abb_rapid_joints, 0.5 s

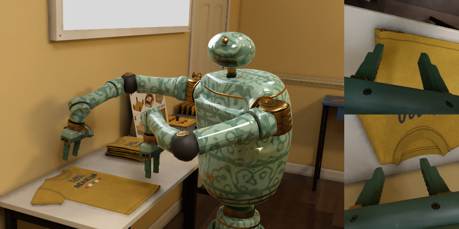R joints 103 52 -108 81 -123 86 -121, 584 -395 87, 14 -16 -98, 78 62 1, 55. L joints 84 -6 -88 96 116 -119 88, 351 -99 85, -1 4 -100, 80 61 1, 55. Torso joints 280. Base. Camera 1033 1287 685, -47 -85 -23, -88 47 4
T_ROB_R: MoveAbsJ [103.4,51.8,-108.3,81.5,-122.8,86.3,-121.2], vmax, fine, tool0;
T_ROB_R: g_MoveTo 55.4;
T_ROB_L: MoveAbsJ [84.2,-5.6,-88.3,95.7,116.3,-119.0,88.2], vmax, fine, tool0;
T_ROB_L: g_MoveTo 54.5;
Set_torso [280.2];
Set_base [0.0,0.0,0.0];

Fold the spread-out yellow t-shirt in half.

T_ROB_L: MoveAbsJ [84.2,-5.7,-88.3,95.6,116.3,-119.0,88.2], vmax, fine, tool0;
Set_base [45.6,34.8,-0.1];
